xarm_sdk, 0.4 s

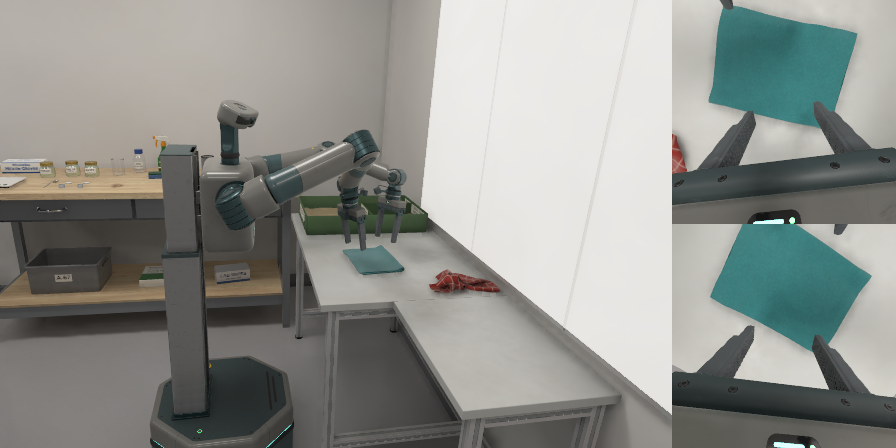R 543 65 877, 18 5 -98, 41 -91 3, 90. L 694 133 877, -14 -10 -99, -41 91 -4, 90. Base. Camera 79 -1640 1536, 21 93 -31, 98 -20 4
right.set_servo_cartesian([543.4, 65.0, 877.3, 178.5, -11.0, 24.2])
right.set_gripper_position(597)
left.set_servo_cartesian([694.3, 132.6, 877.2, -177.9, -9.7, -156.1])
left.set_gripper_position(599)
base.move(0.0, 0.0, 0.0)

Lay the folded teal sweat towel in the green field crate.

right.set_servo_cartesian([555.0, 89.4, 859.3, 179.8, -9.8, 7.9])
left.set_servo_cartesian([701.2, 108.4, 858.2, -179.7, -9.0, -172.1])
